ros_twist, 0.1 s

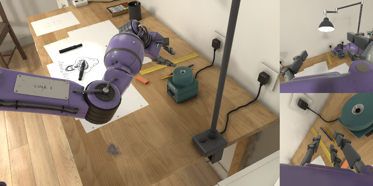R 705 -558 126, 52 -41 -74, -77 15 -62, 40. L 508 -111 533, 51 -86 -7, -86 -51 2, 128. Camera -174 -791 768, 67 29 -68, 33 -94 -8

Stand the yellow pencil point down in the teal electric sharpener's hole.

right_twist: {linear: {x: 0.169, y: -0.066, z: -0.121}, angular: {x: 0.41, y: -0.27, z: -0.56}}
right_gripper: {position: 0.040}
left_twist: {linear: {x: 0.000, y: -0.001, z: 0.000}, angular: {x: 0.00, y: 0.00, z: 0.00}}
left_gripper: {position: 0.128}
